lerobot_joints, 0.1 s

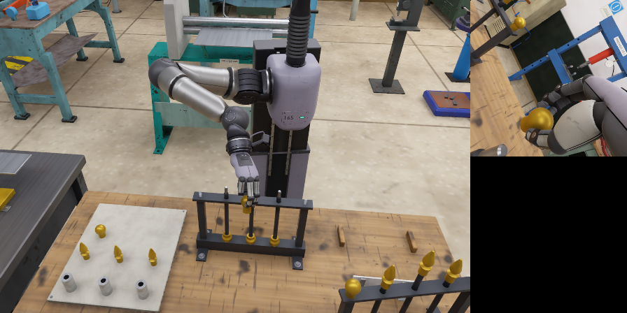R joints 146 66 41 122 62 47 -127, 529 -198 263, 32 -7 -94, 93 21 30, 24, tips 12 19 104, 20 55 105, 5 55 105, -8 36 47. Torso joints 829. Base. Camera 1177 -276 906, -79 6 -61, 7 100 0
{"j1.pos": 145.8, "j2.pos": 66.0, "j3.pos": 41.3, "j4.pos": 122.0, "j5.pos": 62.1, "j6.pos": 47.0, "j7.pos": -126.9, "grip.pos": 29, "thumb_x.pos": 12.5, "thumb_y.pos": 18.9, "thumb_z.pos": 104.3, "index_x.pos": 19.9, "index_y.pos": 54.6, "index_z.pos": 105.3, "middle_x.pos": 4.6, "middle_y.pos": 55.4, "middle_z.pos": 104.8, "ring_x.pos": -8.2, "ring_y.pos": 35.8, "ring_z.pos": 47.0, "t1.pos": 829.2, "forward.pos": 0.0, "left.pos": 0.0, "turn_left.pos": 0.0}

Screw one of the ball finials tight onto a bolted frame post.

{"j1.pos": 144.1, "j2.pos": 52.7, "j3.pos": 46.2, "j4.pos": 120.3, "j5.pos": 75.3, "j6.pos": 48.4, "j7.pos": -124.3, "grip.pos": 11, "thumb_x.pos": 14.7, "thumb_y.pos": 35.9, "thumb_z.pos": 99.7, "index_x.pos": 18.5, "index_y.pos": 45.2, "index_z.pos": 102.4, "middle_x.pos": 4.6, "middle_y.pos": 48.3, "middle_z.pos": 102.2, "ring_x.pos": -8.2, "ring_y.pos": 35.8, "ring_z.pos": 46.9, "t1.pos": 829.2, "forward.pos": 0.0, "left.pos": 0.0, "turn_left.pos": 0.0}
